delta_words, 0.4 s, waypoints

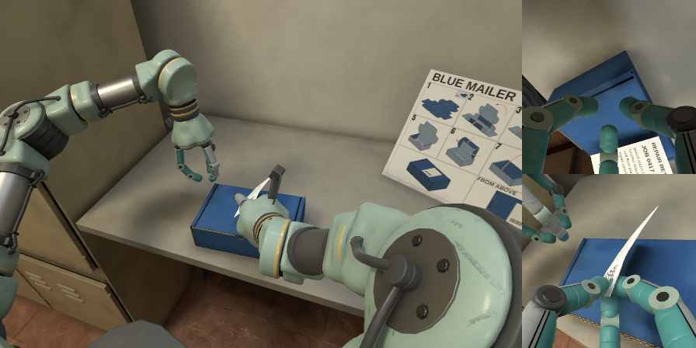R -44 476 466, -27 49 83, 67 72 -20, 0, tips 0 -9 147, 7 4 146, -5 4 145. L -152 484 586, 14 98 -11, 27 7 96, 23, tips 0 20 146, 17 -10 146, -17 -10 146. Base. Camera 615, -3 64 77, 100 5 0

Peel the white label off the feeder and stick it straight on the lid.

R up 1 tipaway 0t500504498i495497497m503497498 L right 0 tipaway 0 open 1t500500500i500500500m500500500 B500500500
